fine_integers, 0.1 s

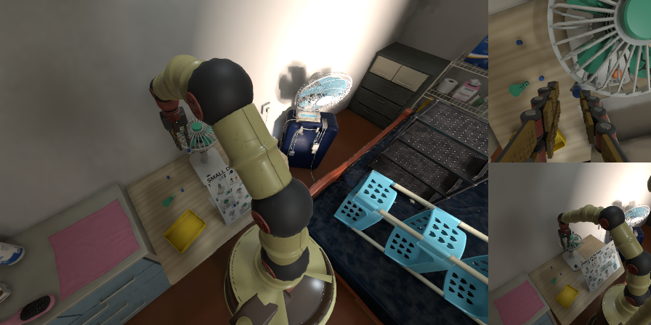R 649 -7 316, 1 1 -100, -28 -96 -1, 26. Base. Camera 33 144 966, 45 -37 -81, -64 -77 0
64906,-749,31585,-31011,4404,-181,2563,0,0,0

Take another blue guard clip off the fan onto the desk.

64126,-1809,30324,-31038,4587,-8,2566,10,0,-2
